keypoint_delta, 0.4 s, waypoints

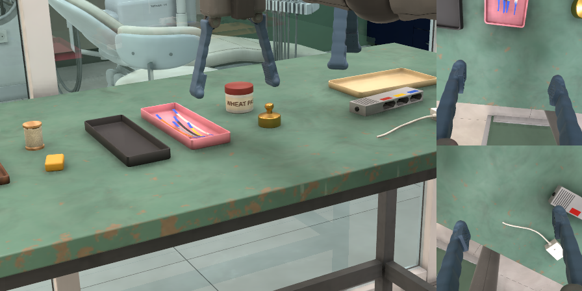R 218 284 1288, 0 100 0, 34 0 94, 124. L 17 304 1174, 0 100 0, 91 0 41, 124. Camera 429, -1 33 94, 100 4 0

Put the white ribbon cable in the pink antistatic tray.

done
